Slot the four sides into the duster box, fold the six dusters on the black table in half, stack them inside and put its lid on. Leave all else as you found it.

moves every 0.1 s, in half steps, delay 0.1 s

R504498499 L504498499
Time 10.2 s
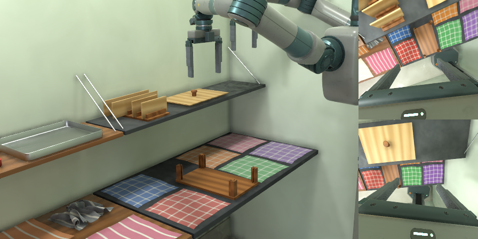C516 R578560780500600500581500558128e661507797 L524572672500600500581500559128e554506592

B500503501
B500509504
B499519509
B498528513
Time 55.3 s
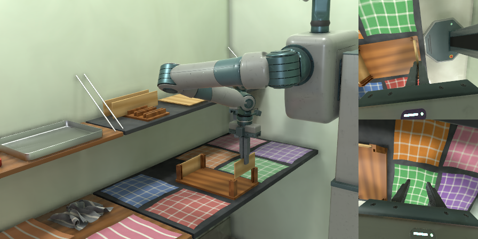C516 R571666762500600500564500577055e651577783 L564669677500600500576500435005e492569646

L501506498
L501506498
L501508498
L501508498
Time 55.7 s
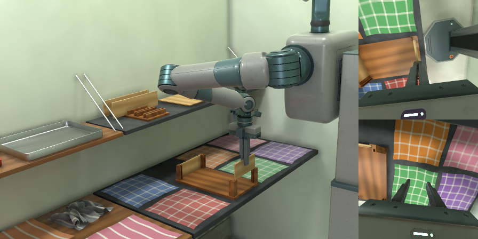C516 R571666762500600500564500577055e651577783 L564671677500600500576500435005e493570646

L499498498
hold
hold
hold
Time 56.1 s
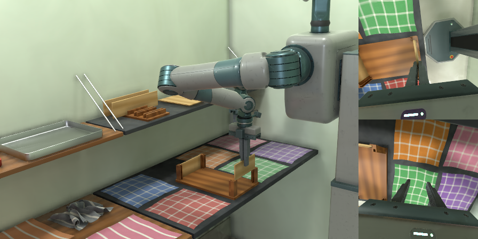C516 R571666762500600500564500577055e651577783 L564671677500600500576500435005e493570646

hold
hold
hold
L501500498
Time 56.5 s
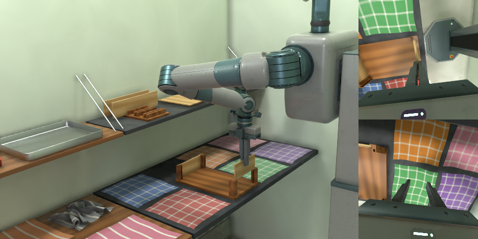C516 R571666762500600500564500577055e651577783 L564671677500600500576500435005e493570646

L501504496
L501506496
L501508496
L501510496
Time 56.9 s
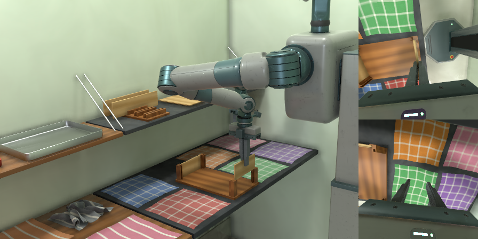C516 R571666761500600500564500577055e651577783 L564671677501600501576500435005e492571645

L501512496
L501514498
L501516498
L504516499
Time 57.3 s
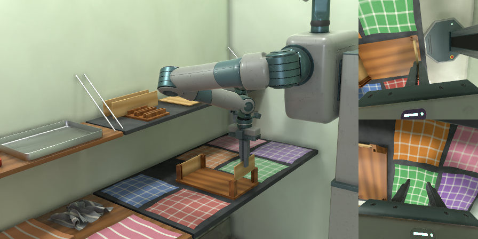C516 R571666761500600500564500577055e651577783 L564672676501600500576500435005e492572645

L502496499
hold
hold
hold
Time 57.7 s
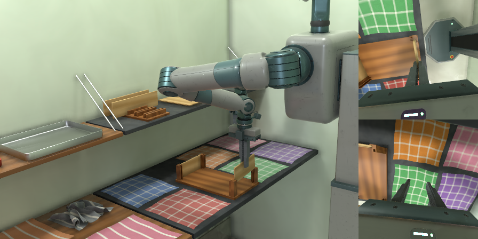C516 R571666762500600500564500577055e651577783 L564672677500600500576500435005e493572646

hold
hold
L501496496499500502500
hold
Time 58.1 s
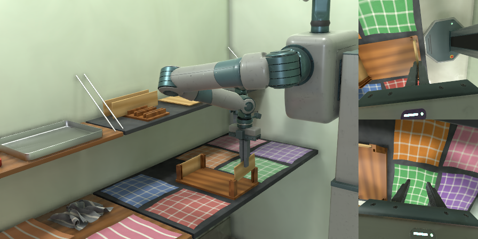C516 R571666762500600500564500577055e651577783 L564672676500600500576500435005e493571646

L501494498495500505500
L501492496493500506500
L499492496492500508500
L499492496492500508500
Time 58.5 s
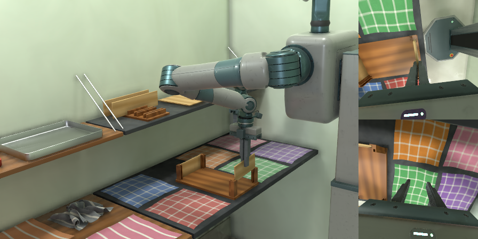C516 R571666762500600500564500577055e651577783 L564671676497600497576500435005e495570649

L499492496
L499494496495500505500
hold
hold
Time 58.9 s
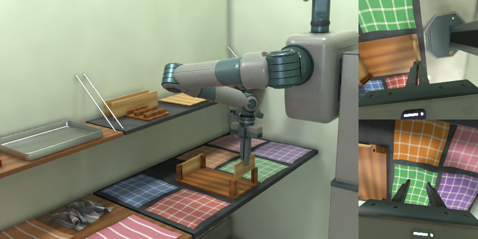C516 R571666762500600500564500577055e651577783 L564671676494600494576500435005e496569651

hold
hold
L501498498
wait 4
L500500500
hold
L500502500
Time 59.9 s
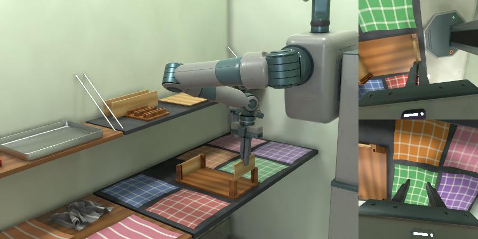C516 R571666762500600500564500577055e651577783 L564671676494600493576500435005e497569652

L501504498
L501506498
hold
L499504498
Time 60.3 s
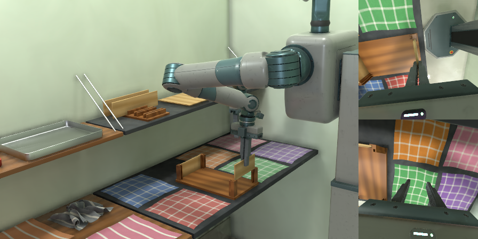C516 R571666762500600500564500577055e651577783 L564671676494600493576500435005e497570652

L499504498
L501506498
L501506496
L501504496498500501500
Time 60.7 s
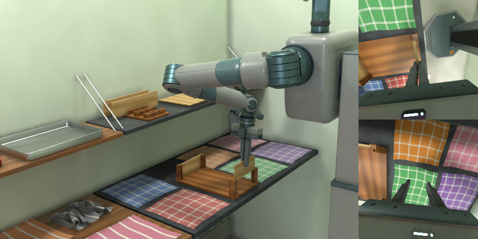C516 R571666762500600500564500577055e651577783 L564672676494600493576500435005e497571652

hold
hold
L501500498
hold
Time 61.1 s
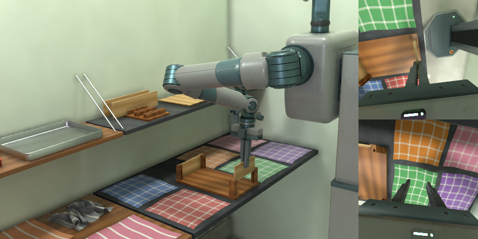C516 R571666762500600500564500577055e651577783 L564673676494599492576500435005e497571652

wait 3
L499502498
L499508498
L499512498
L501514498
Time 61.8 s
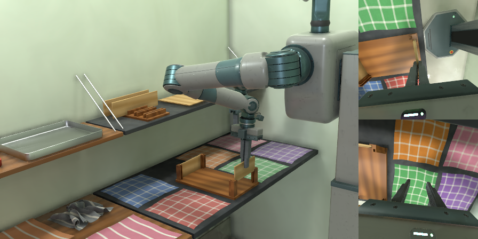C516 R571666762500600500564500577055e651577783 L564674676494599492576500435005e497572652

L501514498
L501512498
L499512498
L499512498
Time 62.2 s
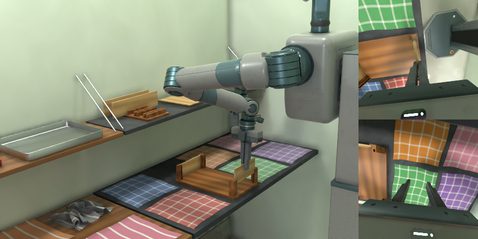C516 R571666762500600500564500577055e651577783 L564676676494599492576500435005e498574652

L499514498
L501514498
L501514498
L501514498
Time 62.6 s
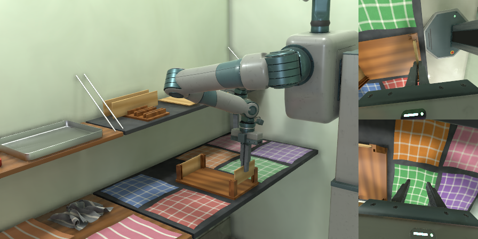C516 R571666762500600500564500577055e651577783 L564678676493599492576500435005e498575652

L499514496
L499514496
L499514498
L499514498
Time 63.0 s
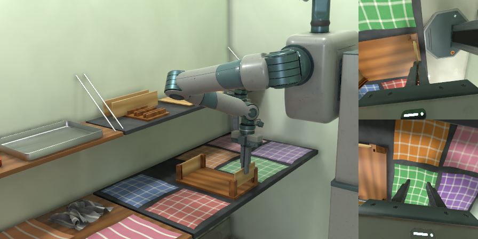C516 R571666762500600500564500577055e651577783 L564681676494599492576500435005e498577652

L501512498
L501512498
L501512498
L501514498
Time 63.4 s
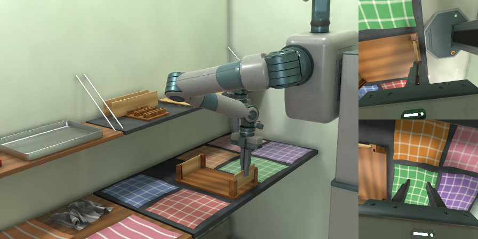C516 R571666762500600500564500577055e651577783 L564683676494599492576500435005e499579652

L499514498
L499514498
L499514498
L501514498
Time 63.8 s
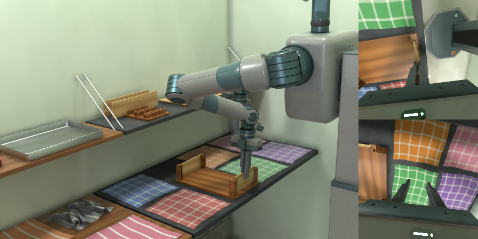C516 R571666762500600500564500577055e651577783 L564686676494599492576500435005e499581651

L501514498
L501514496
L499512496
L499512496
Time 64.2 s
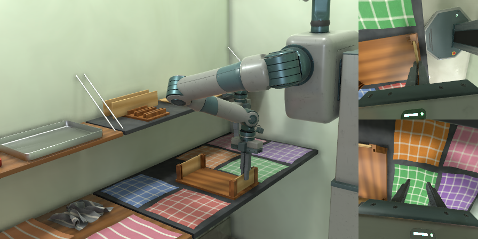C516 R571666762500600500564500577055e651577783 L564688676494599492576500435005e500582651

L499498498
hold
hold
hold
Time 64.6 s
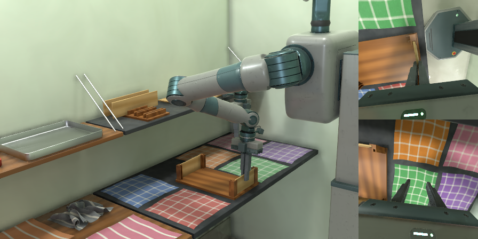C516 R571666762500600500564500577055e651577783 L564688676494599492576500435005e500583651

hold
hold
L501498496500500500517
hold
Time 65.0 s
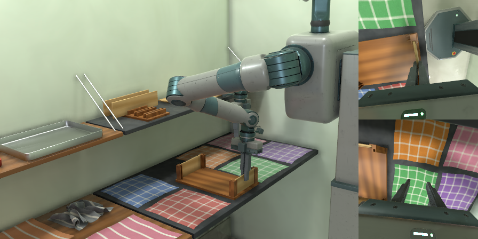C516 R571666762500600500564500577055e651577783 L564688676494599492576500435022e500582651

hold
L499500498
hold
hold
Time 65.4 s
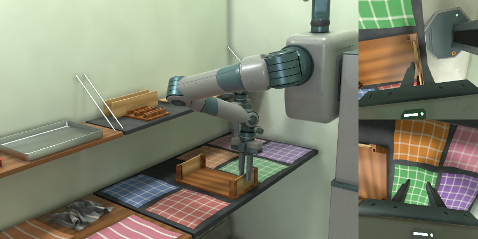C516 R571666762500600500564500577055e651577783 L564688676494599492576500435022e500583651

hold
L499478498500500500503
L499458498500500500505
L499442498
L501436496500500500503
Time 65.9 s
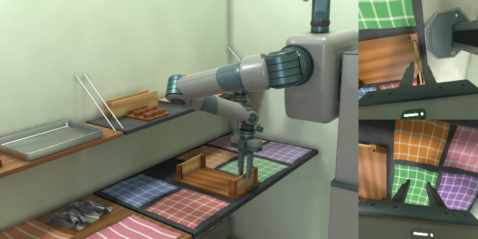C516 R571666762500600500564500577055e651577783 L564684676494599492576500435027e499579651

L501436498
L501438498
L501454498
hold
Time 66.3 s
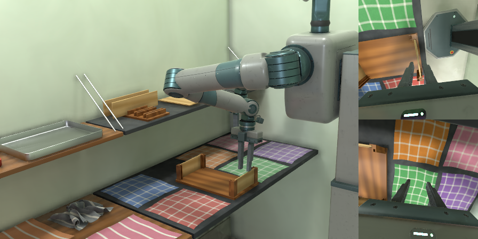C516 R571666762500600500564500577055e651577783 L564674677494599492576500435030e497573651

hold
hold
hold
L499498498
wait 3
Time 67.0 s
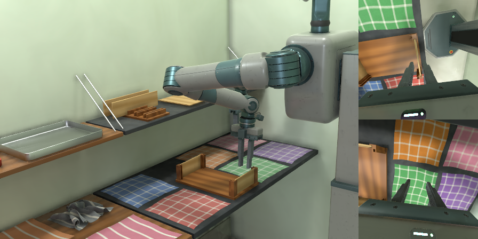C516 R571666762500600500564500577055e651577783 L564673676494599492576500435030e497572652

L499498498
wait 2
L491478498502500499500
L481454497504500499500
L466420497505498497500e461430463
L457396495507498496500e454410450
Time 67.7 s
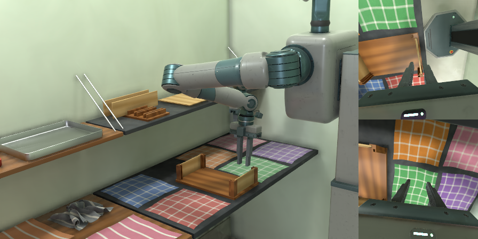C516 R571666762500600500564500577055e651577783 L562668677494600493576500435030e494568649

L451380494507498494500e448394437
L447372495507498494500
L443372496507498494500
L441374497505498495500
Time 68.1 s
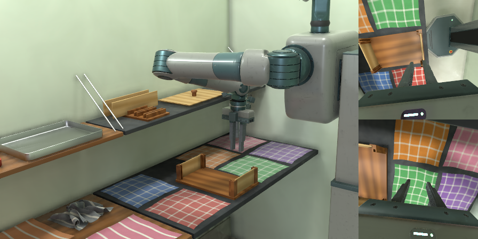C516 R571666762500600500564500577055e651577783 L554649676497600497577500436030e487551639

L437378498505498497500
L430382502505498497500
L422386504
L413392506
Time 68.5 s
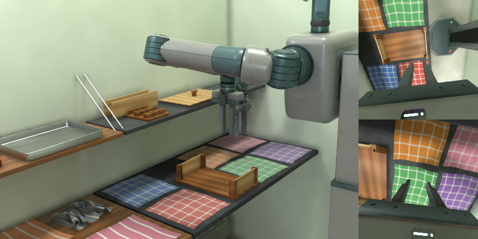C516 R571666762500600500564500577055e651577783 L543630677499600500578501437030e482537624

L406398510
L402402513e487446421
L398404514500500500500e491452428
L396406515e496458437
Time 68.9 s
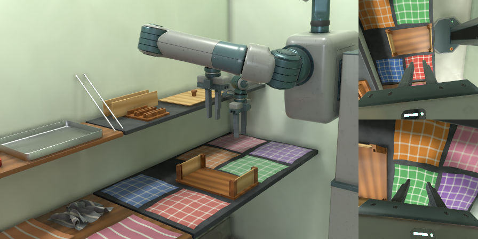C516 R571666762500600500564500577055e651577783 L526613679500600501578500437030e479528611

L396406515e498464445
L395408517e500468454
L394414520
L393420524
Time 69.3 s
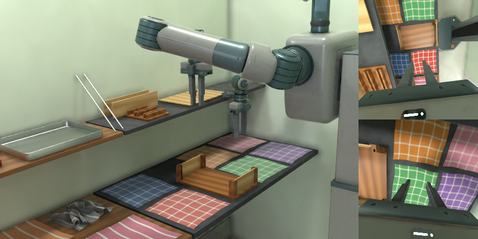C516 R571666761500600500564500577055e651577783 L511601682500600501578500437030e479523603

L392432528
L389442535
L387454542e504498522
L385466549e505502536
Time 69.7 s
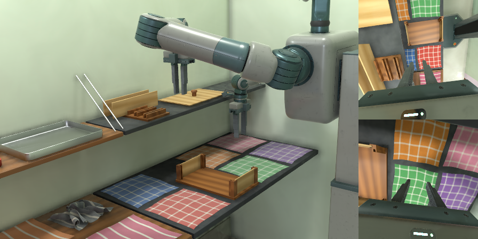C516 R571666761500600500564500577055e651577783 L494591687501600500578500437030e480522602

L384478553e507508550
L381488558e510514561
L380494563e513518573
L379498565e516524585
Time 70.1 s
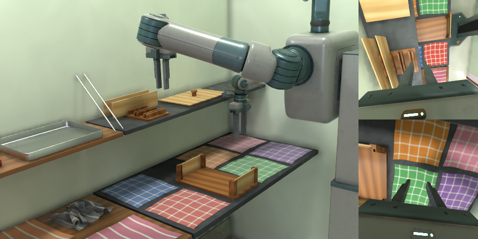C516 R571666761500600500564500577055e651577783 L475588696501600500578499437030e481523610

L379500567e522526600
L381504566e529532610
L395516559e532536607
L416532549e531542595
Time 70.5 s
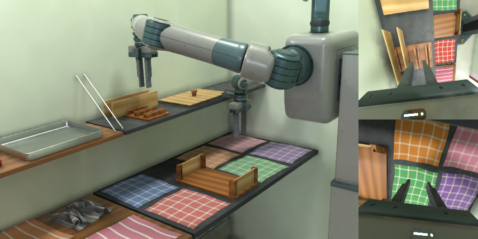C516 R571666762500600500564500577055e651577783 L457588706501600500578499437030e484527625

L443542534e524540574
L464544522
L482532509
hold
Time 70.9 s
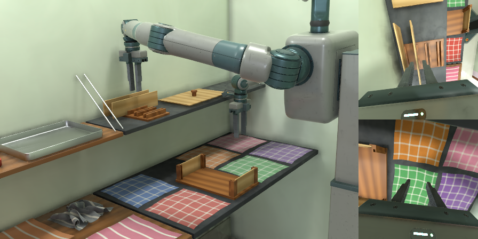C516 R571666762500600500564500577055e651577783 L449595711501600500578500437030e487532634

L498506499
hold
hold
hold
hold
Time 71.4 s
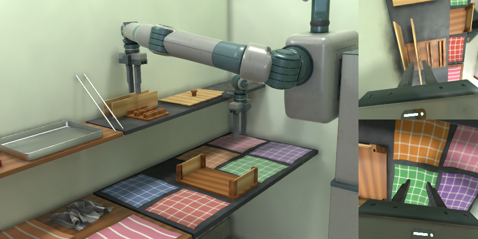C516 R571666762500600500564500577055e651577783 L449596711500600500578500437030e487532634

hold
L503498495
L505498495
hold
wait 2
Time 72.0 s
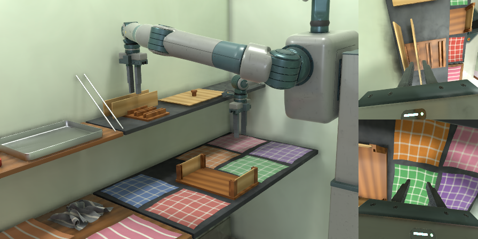C516 R571666761500600500564500577055e651577783 L449596711500600500578501437030e487532633

L501510496
L501522498
L501538498
L502548499499500498494
L502556499
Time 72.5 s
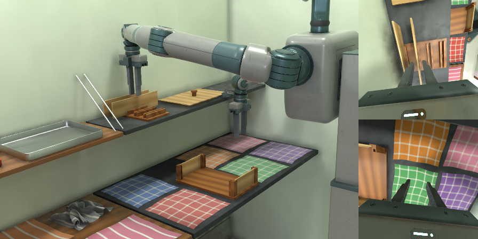C516 R571666762500600500564500577055e651577783 L449600711500600500578500437030e486535633

L502556499500500500496
L501548498
L501534496
L503520495
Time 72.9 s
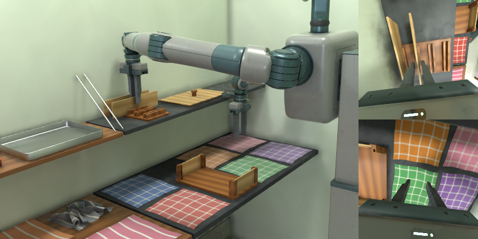C516 R571666762500600500564500577055e651577783 L449609711500600500578500437022e485539633

hold
hold
hold
L501498498
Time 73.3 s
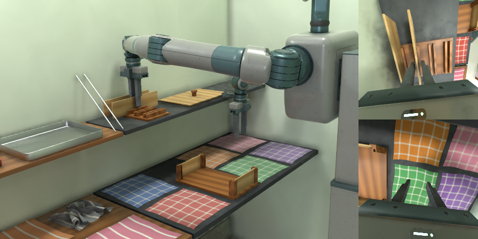C516 R571666762500600500564500577055e651577783 L449610711500600500578500437022e485540633

hold
L501498498500500500478
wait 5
L501490496
L501482496
